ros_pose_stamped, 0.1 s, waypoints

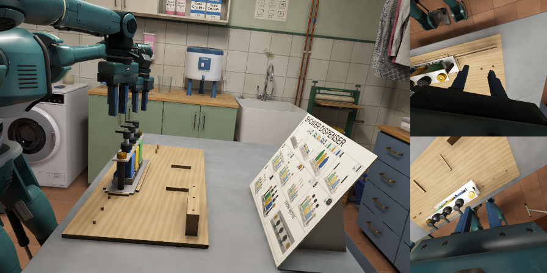R 401 -156 254, 0 0 -100, -35 -94 0, 32. L 391 244 184, 0 0 -100, 46 89 0, 44. Base. Camera 590 -981 426, 5 96 -26, 99 -2 10
right_pose: {position: {x: 0.4007, y: -0.1560, z: 0.2536}, orientation: {x: -0.984, y: 0.178, z: 0.002, w: 0.001}}
right_gripper: {position: 0.0324}
left_pose: {position: {x: 0.3908, y: 0.2442, z: 0.1838}, orientation: {x: 0.236, y: 0.972, z: -0.002, w: 0.003}}
left_gripper: {position: 0.0439}
base: {forward: 0.0000, left: 0.0000, turn_left: 0.000}

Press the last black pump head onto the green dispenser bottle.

finished: true
